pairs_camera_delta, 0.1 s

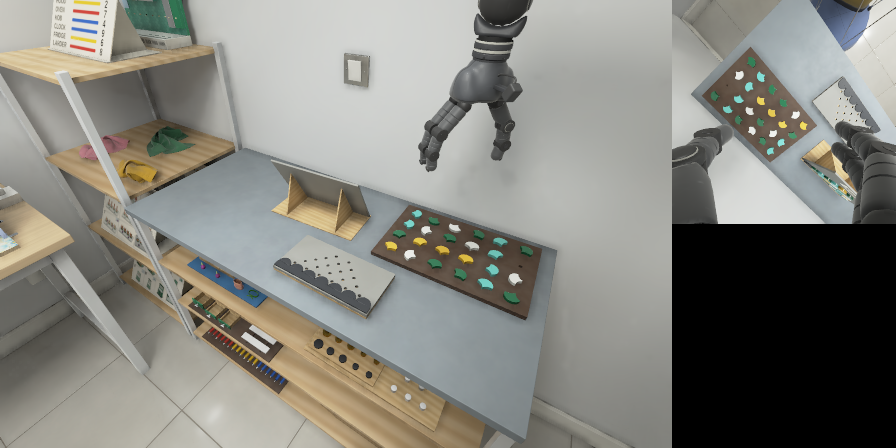R 261 -142 653, 0 79 61, -98 13 -17, 133, tips 0 -79 177, 15 77 178, -15 77 178. Camera 629, 0 -78 -62

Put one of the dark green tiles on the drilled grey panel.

position x=+7 y=-20 z=+34 rotation rx=+0.4 ry=-16.5 rz=-13.0 grip=-16 thumb thumb_x=+0 thumb_y=+6 thumb_z=+0 index index_x=+0 index_y=-11 index_z=+0 middle middle_x=+0 middle_y=-11 middle_z=+0
